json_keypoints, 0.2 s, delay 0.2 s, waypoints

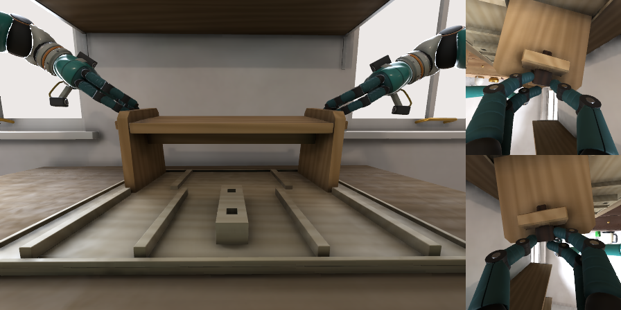R 630 -222 180, 15 87 -47, -99 14 -6, 18, tips 0 -18 145, 12 23 146, -12 12 145. L 629 226 182, 14 -81 -56, 98 18 -1, 18, tips 0 19 146, 12 -22 147, -12 -10 144. Base. Head 0 8. Camera 184 0 137, 99 0 -14, 0 -100 0
{"right": {"points": [611.8, -326.2, 236.9, 649.1, -224.8, 181.3, 611.3, -219.3, 179.1], "thumb": [0.0, -17.6, 144.7], "index": [11.5, 23.1, 146.4], "middle": [-11.5, 12.5, 145.2]}, "left": {"points": [612.1, 324.2, 249.2, 647.4, 229.7, 181.5, 610.3, 223.1, 181.8], "thumb": [0.0, 18.6, 145.6], "index": [11.5, -22.3, 147.1], "middle": [-11.5, -9.9, 144.0]}, "base": [0.0, 0.0, 0.000], "head": [-0.001, 0.140]}

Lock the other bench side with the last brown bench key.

{"right": {"points": [612.2, -325.0, 236.4, 663.8, -226.0, 180.9, 596.9, -216.2, 177.5], "thumb": [0.0, -31.5, 145.1], "index": [11.5, 37.5, 146.0], "middle": [-11.5, 33.3, 146.0]}, "left": {"points": [613.8, 323.8, 249.8, 661.8, 232.1, 180.7, 596.7, 220.7, 182.2], "thumb": [0.0, 32.2, 145.8], "index": [11.5, -36.9, 146.6], "middle": [-11.5, -28.4, 146.0]}, "base": [-0.4, 0.4, 0.000]}
